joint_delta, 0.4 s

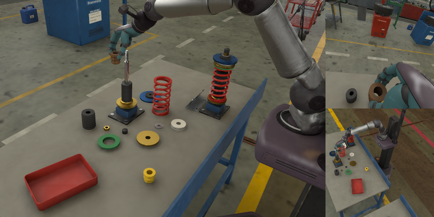R joints -29 42 -38 74 45 32 5, 735 99 1075, 13 35 -93, 93 -36 0, 33, tips 15 22 124, 24 70 125, 6 70 125, -10 42 56, -22 42 51. Torso joints 694. Base. Camera 65 869 1502, 42 -72 -55, -84 -54 7

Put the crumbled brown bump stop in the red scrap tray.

R457536586534526406452485t501514497i498493498m499492498r500500500l500500500 B500500500
